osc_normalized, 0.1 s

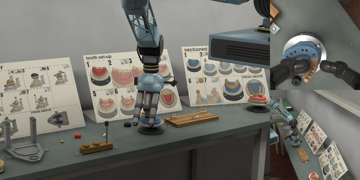R 492 142 72, 0 -2 -100, -49 87 -2, 16, tips 0 -21 157, 30 124 158, 0 19 160, -30 120 161. Camera -631 1381 600, 68 -69 -25, -71 -70 1

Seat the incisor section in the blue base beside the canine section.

[-0.004, -0.045, 0.076, 0.001, -0.001, 0.078, 0.79, 0.000, 0.000, 0.000, 0.000, 0.000, 0.000, 0.000, 0.000, 0.000, 0.000, -0.008, 0.007]
